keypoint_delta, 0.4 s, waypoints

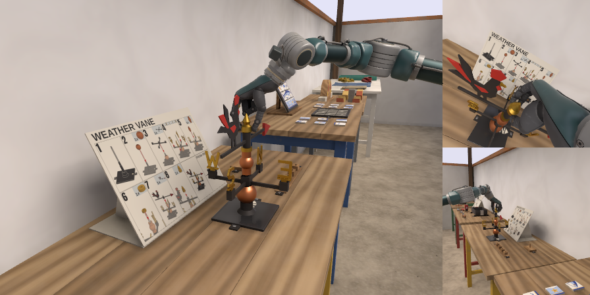R 63 175 799, -10 98 -18, -89 -1 45, 21, tips 10 28 124, 25 64 125, 5 64 125, -10 43 56, -22 42 51. Base. Camera 429, -1 28 96, 100 2 0

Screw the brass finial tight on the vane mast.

R486500502546501518509501472t502493500i499508500m501509501r500498503l501498502
